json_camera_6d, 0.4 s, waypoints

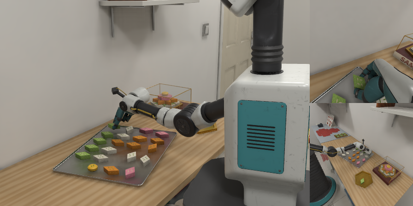R -187 101 1532, -49 85 21, -12 -31 94, 17, tips 15 25 124, 15 68 126, 7 44 66, -10 41 60, -21 40 54. Base. Camera 610, -2 -95 -32
{"arm": {"position": [-0.187, 0.101, 1.532], "rotation": [-0.863, -0.436, -0.255, -0.123, -0.309, 0.943], "gripper": 0.017, "thumb": [0.015, 0.025, 0.124], "index": [0.015, 0.068, 0.126], "middle": [0.007, 0.044, 0.066], "ring": [-0.010, 0.041, 0.060], "little": [-0.021, 0.040, 0.054]}, "base": [0.000, 0.000, 0.000]}

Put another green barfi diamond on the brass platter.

{"arm": {"position": [-0.150, 0.078, 1.532], "rotation": [-0.870, -0.478, -0.124, 0.038, -0.315, 0.948], "gripper": 0.002, "thumb": [0.015, 0.031, 0.123], "index": [0.016, 0.063, 0.125], "middle": [0.007, 0.044, 0.066], "ring": [-0.010, 0.041, 0.059], "little": [-0.021, 0.040, 0.054]}, "base": [0.000, 0.000, 0.000]}
